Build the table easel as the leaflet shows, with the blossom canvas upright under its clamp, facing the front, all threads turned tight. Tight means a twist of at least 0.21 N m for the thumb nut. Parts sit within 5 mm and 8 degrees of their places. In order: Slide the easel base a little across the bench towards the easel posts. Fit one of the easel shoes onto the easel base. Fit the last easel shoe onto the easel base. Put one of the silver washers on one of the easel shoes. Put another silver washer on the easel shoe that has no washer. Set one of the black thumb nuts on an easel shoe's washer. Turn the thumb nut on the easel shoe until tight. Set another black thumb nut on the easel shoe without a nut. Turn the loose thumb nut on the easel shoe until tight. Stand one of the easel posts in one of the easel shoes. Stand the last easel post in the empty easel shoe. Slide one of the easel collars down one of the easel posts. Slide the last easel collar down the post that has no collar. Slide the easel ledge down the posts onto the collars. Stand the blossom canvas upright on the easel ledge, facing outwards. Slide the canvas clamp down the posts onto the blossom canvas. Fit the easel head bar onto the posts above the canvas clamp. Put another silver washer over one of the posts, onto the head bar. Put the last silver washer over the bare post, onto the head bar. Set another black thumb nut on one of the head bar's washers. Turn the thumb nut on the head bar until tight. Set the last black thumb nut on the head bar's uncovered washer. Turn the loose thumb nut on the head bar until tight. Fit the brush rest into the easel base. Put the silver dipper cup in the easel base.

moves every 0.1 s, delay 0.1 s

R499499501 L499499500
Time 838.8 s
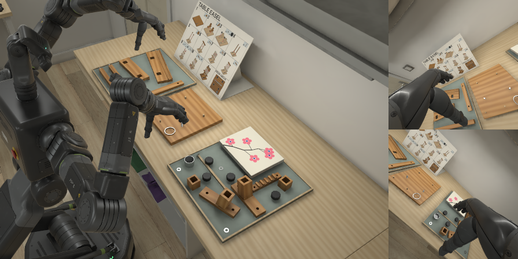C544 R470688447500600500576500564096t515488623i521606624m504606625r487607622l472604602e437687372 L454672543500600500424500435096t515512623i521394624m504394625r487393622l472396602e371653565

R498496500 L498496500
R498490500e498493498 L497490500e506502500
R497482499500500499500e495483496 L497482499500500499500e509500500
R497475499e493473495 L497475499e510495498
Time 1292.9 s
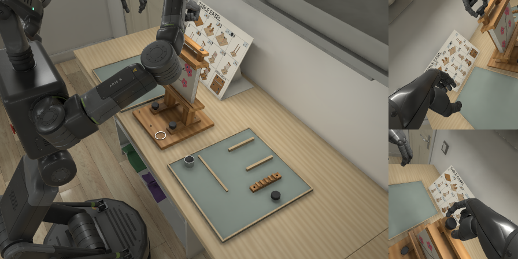C544 R482663553486599496545509589010t497530624i534564625m507545570r490542561l478541557e471640459 L430674611500600500400500497037t515479624i521427625m504427625r488427622l473425609e335654602

Rt509507500
Rt509505500i495493498
Rt510505500i494494498
Rt510505499i493494497
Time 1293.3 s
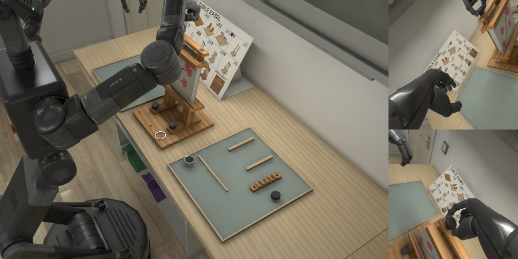C544 R482663553487599496545509589005t500533624i531561625m507545570r490542561l478541557e471640459 L430674611500600500400500497037t515479624i521427625m504427625r488427622l473425609e335654602

Rt511505498i492494497
Rt513506498i492494497
Rt513507498i492493497
R500499498t512509498i493492498
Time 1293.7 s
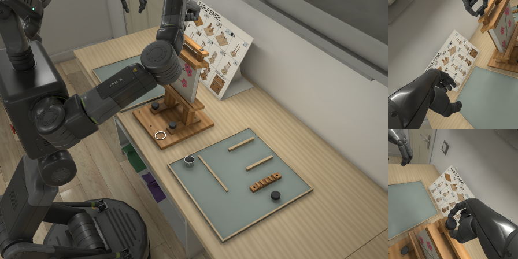C544 R482663553487599496545509589012t506528624i524565625m507545570r490542561l478541557e471640459 L430674611500600500400500497037t515479624i521427625m504427625r488427622l473425609e335654602

Rt510510497i494491497
Rt506500500i496500500
Rt503497500i498502500
Rt502496500i499504500
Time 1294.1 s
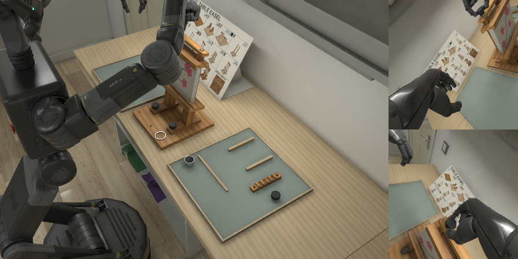C544 R483663553486599496545510589015t516526624i515568625m507545570r490542561l478541557e471640459 L430674611500600500400500498037t515479624i521427625m504427625r488427622l473425609e335654602

Rt499497500i501503500
Rt491499500i508501500
Rt484503500i515497500
Rt482508500i516492500
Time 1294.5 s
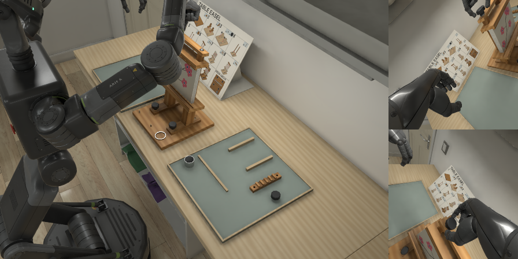C544 R482663553486599496545509589021t514522625i517572625m507545570r490542561l478541557e471640459 L430674611500600500400500497037t515479624i521427625m504427625r488427622l473425609e335654602

Rt489509499i511491499
Rt498510499i502491499
Rt506510499i496490498
Rt508510499i493490498
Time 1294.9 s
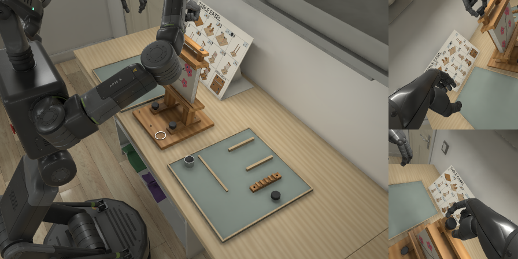C544 R483663553486599496545509589007t498532624i533562625m507545570r490542561l478541557e471640459 L430674611500600500400500497037t515479624i521427625m504427625r488427622l473425609e335654602

Rt509506500i494493498
Rt509505500i494494498
Rt510505499i494494497
Rt511505499i493494497
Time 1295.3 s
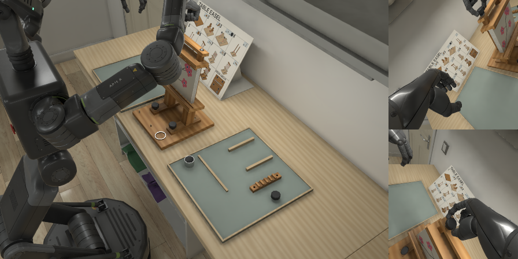C544 R483663553487599496545509589006t500532624i530562625m507545570r490542561l478541557e471640459 L430674611500600500400500497037t515479624i521427625m504427625r488427622l473425609e335654602

Rt512505498i492494497
Rt513506498i492493497
Rt512508497i492492497
Rt511509497i494491497
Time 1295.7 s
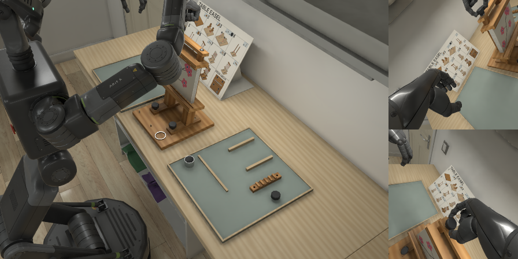C544 R483663553486599496545510589013t508528624i522566625m507545570r490542561l478541557e471640459 L430674611500600500400500497037t515479624i521427625m504427625r488427622l473425609e335654602

Rt509510498i496491498
Rt504499500i497502500
Rt502496500i499504500
Ri500504500
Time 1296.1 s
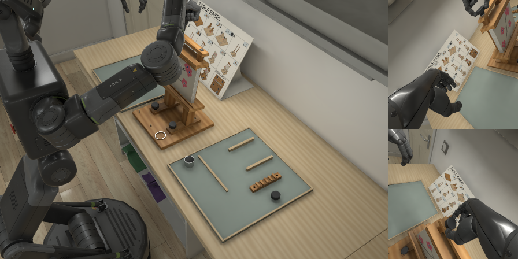C544 R483663553486599496545510589016t516526624i515568625m507545570r490542561l478541557e471640459 L430674611500600500400500498037t515479624i521427625m504427625r488427622l473425609e335654602

Rt495498500i506502500
Rt487502500i513499500
Rt482506500i517494500
Rt484508500i513492500
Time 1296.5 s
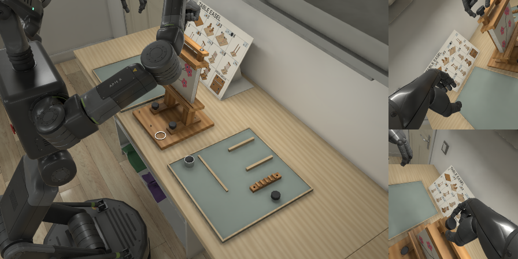C544 R483663553486599496545509589020t511523624i521571625m507545570r490542561l478541557e471640459 L430674611500600500400500497037t515479624i521427625m504427625r488427622l473425609e335654602

Rt494509500i505491499
Rt503510499i497490498
Rt509511499i494490498
Rt509506500
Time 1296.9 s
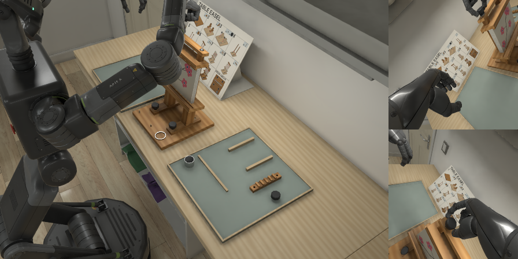C544 R483663553486599496545509589005t498533624i532561625m507545570r490542561l478541557e471640459 L430674611500600500400500497037t515479624i521427625m504427625r488427622l473425609e335654602

Rt509505500i495494498
Rt510505500i494494498
Rt510505499i493494498
Rt511505498i492494497
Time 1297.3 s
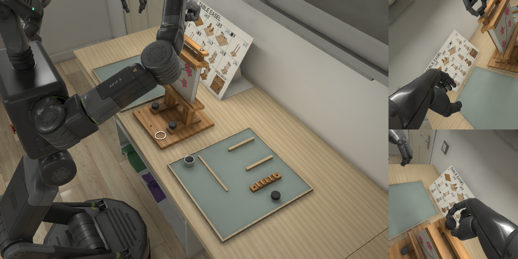C544 R483663553486599496545509589007t502532624i530562625m507545570r490542561l478541557e471640459 L430674611500600500400500497037t515479624i521427625m504427625r488427622l473425609e335654602

Rt512506498i491494497
Rt513507497i492493497
Rt512509497i493492497
Rt510510497
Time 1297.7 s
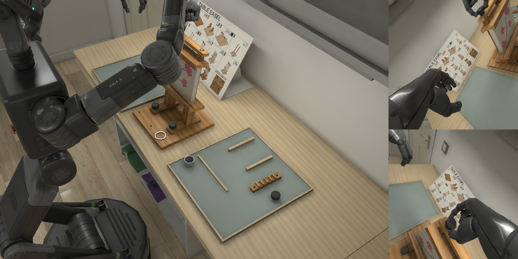C544 R483663553486599496545510589014t509527624i521566625m507545570r490542561l478541557e471640459 L430674611500600500400500497037t515479624i521427625m504427625r488427622l473425609e335654602

Rt505500500i497501500
Rt502497500i498503500
R499499499t502496500i499504500
Rt497497500i502503500
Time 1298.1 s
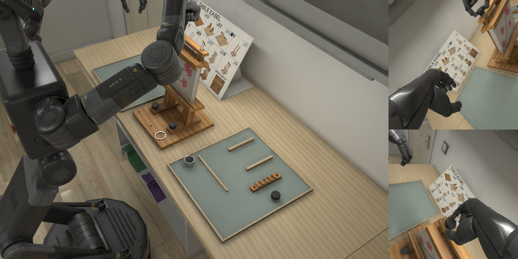C544 R483663553486599496545509589017t516525624i515569625m507545570r490542561l478541557e471640459 L430674611500600500400500498037t515479624i521427625m504427625r488427622l473425609e335654602

Rt490500500i510500500
Rt483505500i516496500
Rt483508500i516492500
Rt491509500i509492500
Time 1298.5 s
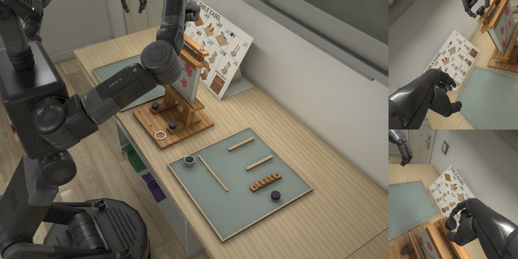C544 R482663553487599496545509589019t507524624i525570625m507545570r490542561l478541557e471640459 L430674611500600500400500497037t515479624i521427625m504427625r488427622l473425609e335654602

Rt500510500i500491499
Rt507511499i495490498
Rt508510499i493490497
Rt509505500i495493498
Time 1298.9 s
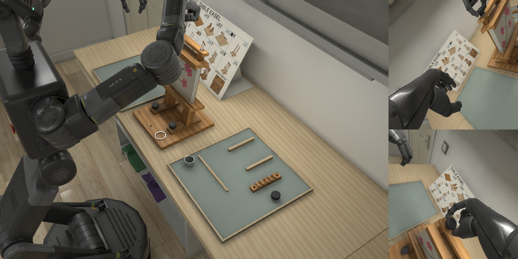C544 R482663553486599496545509589004t499534624i532561625m507545570r490542561l478541557e471640459 L430674611500600500400500497037t515479624i521427625m504427625r488427622l473425609e335654602

Rt509504500i494494498
Rt510504499i493494498
Rt511505498i492495497
Rt512506498i492494497
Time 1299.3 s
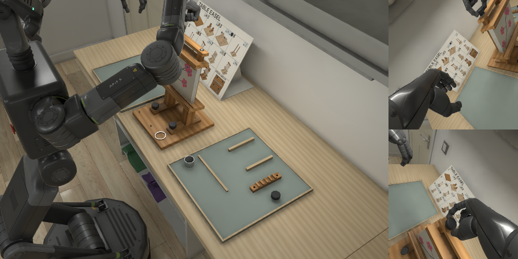C544 R483663553486599496545509589008t502531624i529562625m507545570r490542561l478541557e471640459 L430674611500600500400500497037t515479624i521427625m504427625r488427622l473425609e335654602

Rt513507498i493493497
Rt512509497i493492497
Rt511510497i494491497
hold
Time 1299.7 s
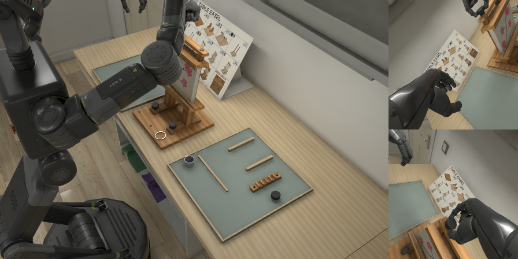C544 R483663553486599496545510589014t511527624i520567625m507545570r490542561l478541557e471640459 L430674611500600500400500498037t515479624i521427625m504427625r488427622l473425609e335654602

Rt504499500i498502500
Rt502496500i499505500
Rt500496500i500505500
Rt493498500i507502500
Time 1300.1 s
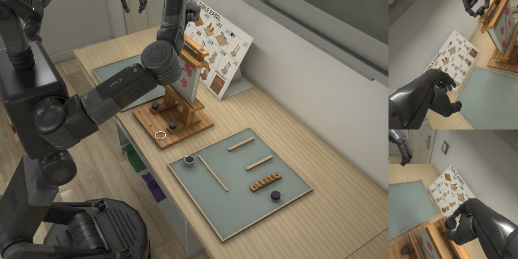C544 R483663553486599496545509589018t517524624i515570625m507545570r490542561l478541557e471640459 L430674611500600500400500498037t515479624i521427625m504427625r488427622l473425609e335654602

Rt485502500i514497500
Rt482507500i517493500
Rt487509500i512491500
Rt496510499i503491499
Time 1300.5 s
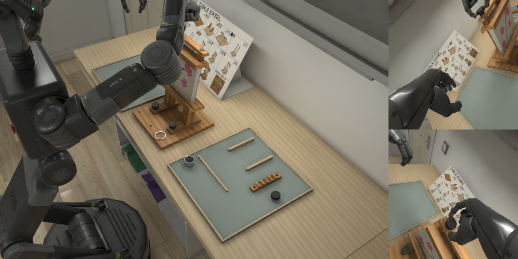C544 R482663553487599496545509589017t503525625i529569625m507545570r490542561l478541557e471640459 L430674611500600500400500497037t515479624i521427625m504427625r488427622l473425609e335654602

Rt505511499i497490498
Rt508511499i493490498
Rt509506500i495493498
Rt509505500i494494498
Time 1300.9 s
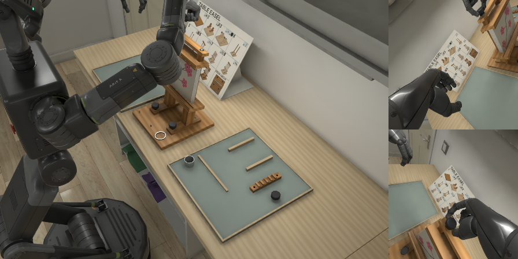C544 R482663553487599496545509589004t499534624i532561625m507545570r490542561l478541557e471640459 L430674611500600500400500497037t515479624i521427625m504427625r488427622l473425609e335654602

Rt510504500i494494498
Rt511504499i493494498
Rt512505498i492494497
Rt513506498i492494497
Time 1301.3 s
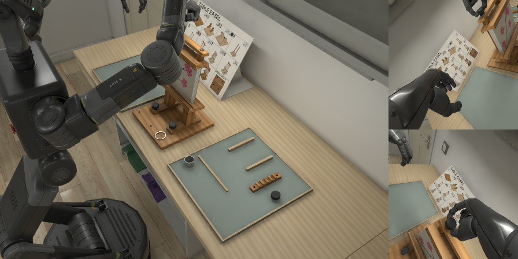C544 R483663553486599496545509589008t502531624i528563625m507545570r490542561l478541557e471640459 L430674611500600500400500497037t515479624i521427625m504427625r488427622l473425609e335654602

Rt512508497i492493497
Rt512509497i494492497
hold
Rt505500500i497501500
